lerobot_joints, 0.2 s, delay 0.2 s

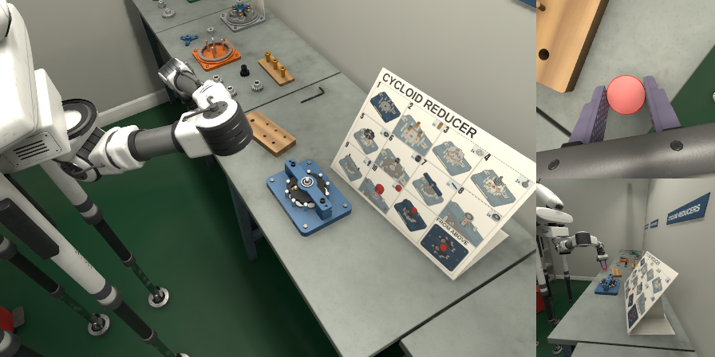R joints 39 107 -92 141 81 -96 -39, 582 96 44, 35 -28 -89, -63 -77 -1, 38. Torso joints 594. Base. Camera 411 -754 846, 21 60 -77, 90 -42 -9
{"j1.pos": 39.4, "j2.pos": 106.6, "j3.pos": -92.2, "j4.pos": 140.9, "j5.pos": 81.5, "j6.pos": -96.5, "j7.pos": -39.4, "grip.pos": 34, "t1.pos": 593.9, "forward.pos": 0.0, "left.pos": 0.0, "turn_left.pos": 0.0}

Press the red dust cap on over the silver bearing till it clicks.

{"j1.pos": 53.4, "j2.pos": 109.7, "j3.pos": -78.5, "j4.pos": 140.1, "j5.pos": 88.8, "j6.pos": -97.3, "j7.pos": -55.6, "grip.pos": 25, "t1.pos": 594.6, "forward.pos": -0.1, "left.pos": -0.3, "turn_left.pos": 0.0}
